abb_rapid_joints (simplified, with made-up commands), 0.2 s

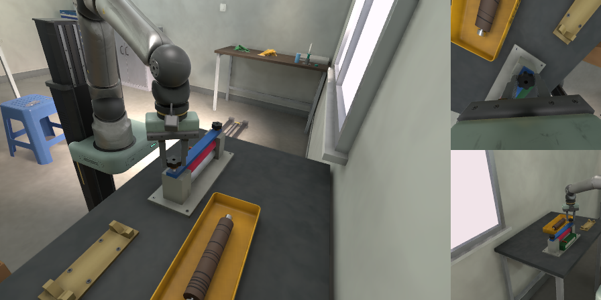R joints 42 17 18 94 -5 69 -151, 480 -229 939, 0 0 -100, -79 -61 0, 35. Torso joints 353. Camera 738 -616 1270, -27 80 -53, 92 37 10
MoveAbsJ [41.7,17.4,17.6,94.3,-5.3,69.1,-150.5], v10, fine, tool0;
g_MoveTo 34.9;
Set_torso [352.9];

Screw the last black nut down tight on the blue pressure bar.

MoveAbsJ [41.6,17.6,17.5,94.8,-5.4,68.4,-149.8], v10, fine, tool0;
g_MoveTo 0.3;
